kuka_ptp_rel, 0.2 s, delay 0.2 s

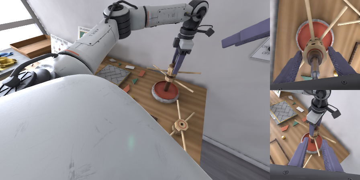R joints 102 15 -66 83 96 -74 5, 509 112 451, 26 65 -71, 93 -38 0, 37. L joints 102 36 -98 63 -80 94 -20, 582 289 232, 0 0 -100, -73 -69 0, 72. Torso joints 391. Base. Head 53 49. Camera 117 62 558, 40 53 -75, 80 -61 0

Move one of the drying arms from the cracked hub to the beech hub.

R: PTP_REL {A1 0.00, A2 -0.04, A3 -0.01, A4 -0.05, A5 -0.01, A6 0.00, A7 -0.01}
L: PTP_REL {A1 -0.42, A2 0.17, A3 -0.10, A4 0.26, A5 -0.16, A6 -0.48, A7 0.08}
L: GRIP(59.8)
